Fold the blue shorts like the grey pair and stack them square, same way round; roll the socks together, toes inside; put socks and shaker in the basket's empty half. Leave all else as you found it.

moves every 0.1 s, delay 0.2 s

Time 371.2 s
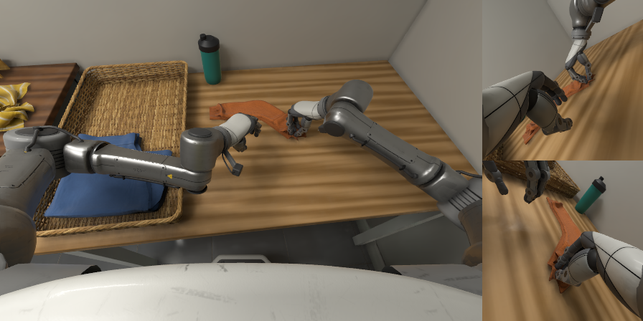C559 R542639366500600500430500571000t517542634i525555635m506557635r488555632e619602284 L501626346521593531448538424038t514477634i525423635m507422635r489422632e389591309 E500558

Rt501506500m500496501
R500502499t501507499m500496500
Rt501507498m500500499
R500502499t502514495i498493498m500498499
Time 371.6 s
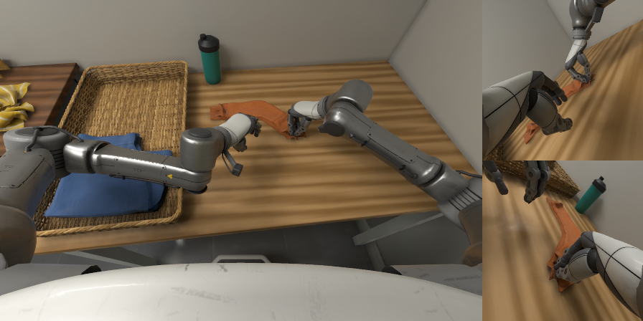C559 R542639366500600500430500571000t517544636i526554635m506553635r488552632e619602284 L501626346521593531448538424038t514477634i525423635m507422635r489422632e389591309 E500558

R499501499t502520492i497490496m500497498
Rt502520492i496489495
Rt502519493i496489496
Rt502518493
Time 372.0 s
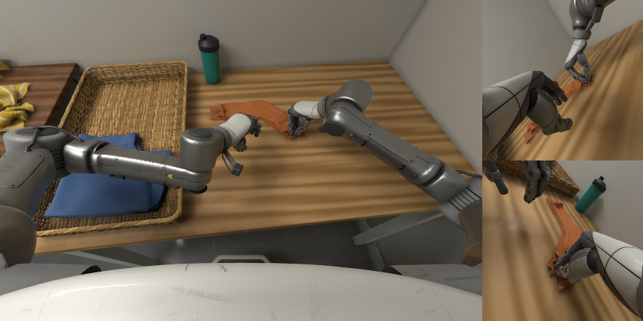C559 R542640366500600500430500571000t518547634i526554636m506551634r488551632e619602285 L501626346521593531448537423038t514477634i525423635m507422635r489422632e389591309 E500558

R500501499t502518493
Rt502517493
Rt502517493
Rt502517493
Rt502517493
Rt502517493
Rt502517493
Rt502517493
Rt502517493
Rt502517493
Rt502517493
Rt502517493
R499498500499500499500t502517493
R498493501497500497500t502517493
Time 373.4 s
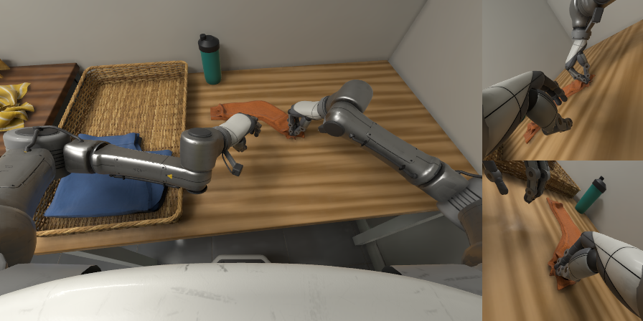C559 R542640366500600500430500571000t518547634i525555636m506551634r488551632e619603284 L501626346521593531448538424038t514477634i525423635m507422635r489422632e389591309 E500558

R496488503495500495500t502517493
R495486504494500494500t502517493
R494486504493500493500t502517493
R493488505492500492500t502517493
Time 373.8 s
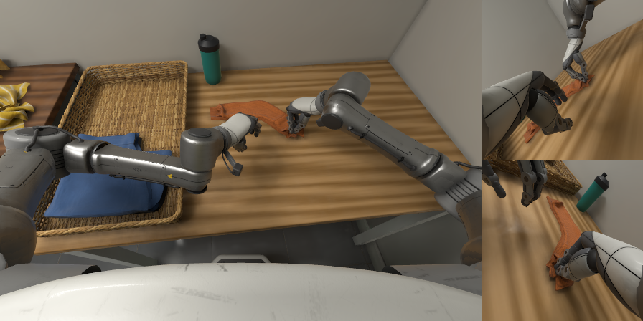C559 R541636367506600494430508571000t518548634i525555636m506550634r488551632e617599291 L501626346521593531448537423038t514477634i525423635m507422635r489422632e389591309 E500558

R492490506492500492500t502517493
R492492507492500492500t502517493
R493492507493500492500t502517493
R492494506493500493500t500499500i499499499m500504501r500504500
